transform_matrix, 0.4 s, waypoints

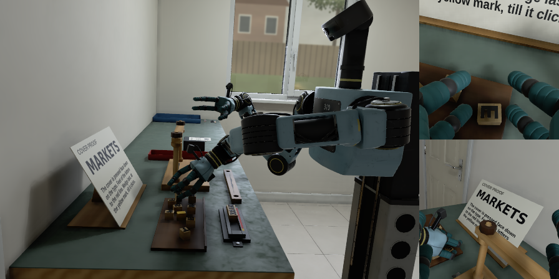R 453 -281 283, 67 74 -7, 74 -65 19, 112, tips 19 -66 131, 19 66 131, -19 66 131, -19 -66 131. L 551 -35 47, 76 21 -62, 27 -96 0, 33, tips 19 25 131, 19 -25 131, -19 -25 131, -19 24 131. Base. Camera 496 932 403, -4 -98 -19, -100 3 5
right matrix: -0.092 0.738 0.668 0.453 0.176 -0.648 0.741 -0.281 0.980 0.186 -0.070 0.283; gripper: 0.112; thumb: 0.019 -0.066 0.131; index: 0.019 0.066 0.131; middle: -0.019 0.066 0.131; ring: -0.019 -0.066 0.131
left matrix: 0.593 0.268 0.760 0.551 0.165 -0.964 0.211 -0.035 0.788 0.000 -0.615 0.047; gripper: 0.033; thumb: 0.019 0.025 0.131; index: 0.019 -0.025 0.131; middle: -0.019 -0.025 0.131; ring: -0.019 0.024 0.131
base: 0.000 0.000 0.000

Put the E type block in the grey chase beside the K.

right matrix: -0.093 0.738 0.668 0.453 0.177 -0.648 0.741 -0.281 0.980 0.187 -0.070 0.283
left matrix: 0.593 0.268 0.759 0.551 0.165 -0.964 0.211 -0.035 0.788 0.000 -0.616 0.047; gripper: 0.021; thumb: 0.019 0.018 0.130; index: 0.019 -0.018 0.130; middle: -0.019 -0.018 0.130; ring: -0.019 0.018 0.130
